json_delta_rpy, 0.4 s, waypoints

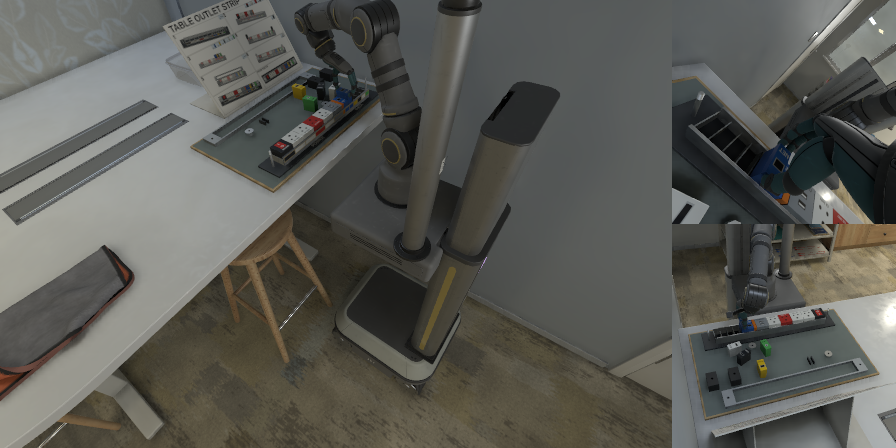R 368 -164 1082, 0 -1 -100, -100 1 0, 40, tips 13 13 104, 18 65 105, 3 66 105. Base. Camera -225 619 1607, 42 -48 -77, -80 -60 -6

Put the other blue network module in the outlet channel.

{"arm": {"position": {"x": 0.2, "y": 0.0, "z": -8.1}, "grip": 0.31, "thumb": {"thumb_x": 1.0, "thumb_y": 18.3, "thumb_z": -3.5}, "index": {"index_x": -0.2, "index_y": -12.8, "index_z": -2.0}, "middle": {"middle_x": 0.1, "middle_y": -6.3, "middle_z": -1.2}}}
